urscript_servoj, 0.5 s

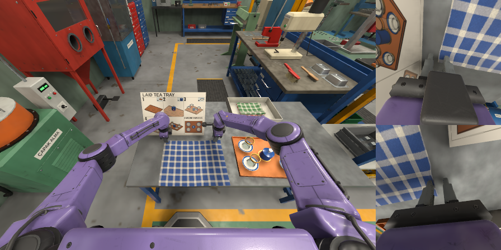R joints 86 17 52 54 93 64 -75, 616 -185 822, 4 0 -100, 100 0 4, 26. L joints 63 21 99 58 -88 -88 -26, 606 147 823, 5 0 -100, -100 0 -5, 26. Torso joints 831. Base. Head 0 50. Camera 127 0 1543, 64 0 -77, 0 -100 0
servoj([1.4946, 0.3046, 0.9103, 0.9497, 1.6191, 1.1143, -1.3036]) # right
rq_move(185) # right
servoj([1.0983, 0.3597, 1.7327, 1.0037, -1.5301, -1.5300, -0.4590]) # left
rq_move(184) # left
set_torso([0.831])
set_base([0.000, 0.000, 0.0000])
set_head([0.0025, 0.8721])

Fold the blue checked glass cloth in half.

servoj([1.6102, 0.3523, 0.9100, 1.0438, 1.5951, 1.1273, -1.1812]) # right
rq_move(167) # right
servoj([1.1327, 0.4792, 1.7516, 1.2939, -1.5497, -1.6057, -0.3527]) # left
rq_move(174) # left
set_base([0.000, 0.000, 0.0002])
